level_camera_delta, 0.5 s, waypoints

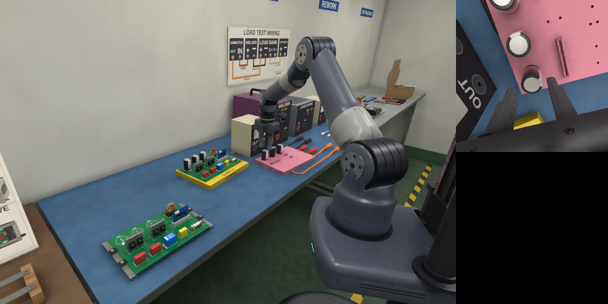R 175 456 1098, 0 100 0, 66 0 -75, 41. Base. Camera 540, 0 41 91, 100 -1 0

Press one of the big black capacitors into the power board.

R500539500500499500500 B500500500
